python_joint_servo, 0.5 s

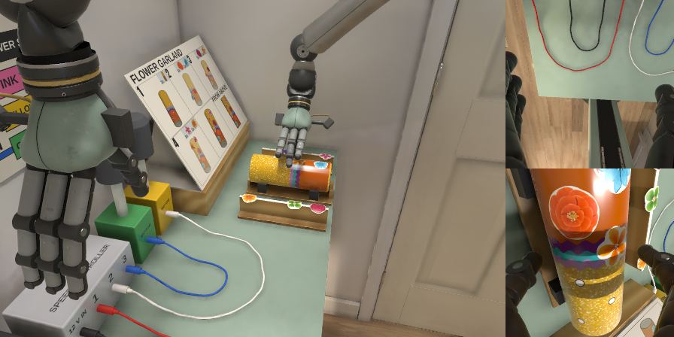R joints 48 62 -90 63 -48 36 0, 416 -412 74, -2 61 -79, -1 79 61, 93, tips 0 -56 145, 23 99 132, 0 54 147, -23 99 132. L joints 101 30 -114 98 -70 7 -113, 536 157 308, 0 0 -100, 0 -100 0, 126, tips 0 76 145, 23 -74 147, 0 -74 147, -23 -74 147. Torso joints 944. Base. Camera 310 404 556, 21 -83 -52, -97 -25 0
right.servo_j([0.830, 1.080, -1.575, 1.102, -0.833, 0.637, 0.002])
right.gripper.move(0.093)
right.move_thumb(0.000, -0.056, 0.145)
right.move_index(0.023, 0.099, 0.132)
right.move_middle(0.000, 0.054, 0.147)
right.move_ring(-0.023, 0.099, 0.132)
left.servo_j([1.768, 0.520, -1.991, 1.709, -1.229, 0.124, -1.967])
left.gripper.move(0.126)
left.move_thumb(0.000, 0.076, 0.145)
left.move_index(0.023, -0.074, 0.147)
left.move_middle(0.000, -0.074, 0.147)
left.move_ring(-0.023, -0.074, 0.147)
torso.move(0.944)
base.move(0.000, 0.000, 0.000)

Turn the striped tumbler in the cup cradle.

right.servo_j([0.837, 0.923, -1.746, 0.763, -0.770, 1.057, -0.083])
right.gripper.move(0.079)
right.move_thumb(0.000, -0.048, 0.145)
right.move_index(0.023, 0.102, 0.129)
right.move_middle(0.000, 0.047, 0.147)
right.move_ring(-0.023, 0.103, 0.129)
left.servo_j([1.767, 0.520, -1.991, 1.711, -1.229, 0.123, -1.965])
